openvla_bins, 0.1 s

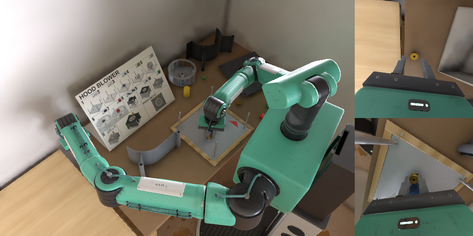R 147 77 1464, 0 58 81, -99 -10 7, 23. L -416 144 1404, 0 58 82, 78 -51 36, 44. Base. Camera 1277, 0 -58 -81

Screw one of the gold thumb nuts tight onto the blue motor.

128 128 128 128 128 128 1 128 128 128 128 128 128 101 128 128 128
